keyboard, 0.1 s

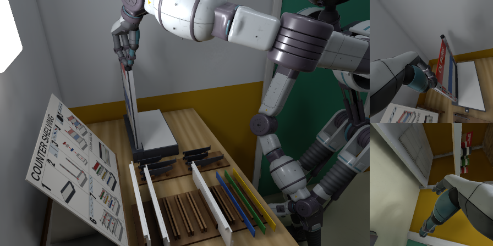R 433 1171 1107, -1 73 68, -100 -3 2, 119, tips 21 -14 152, 30 130 154, 6 130 154. L -201 271 953, -2 100 3, 73 3 -68, 0, tips 22 -54 152, 34 -62 154, 9 -61 152. Base. Camera 1534, -1 48 88, 100 3 0

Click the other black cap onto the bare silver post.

L> a1 f6 thumb -1 4 3 index 1 -2 1 middle 0 -2 1
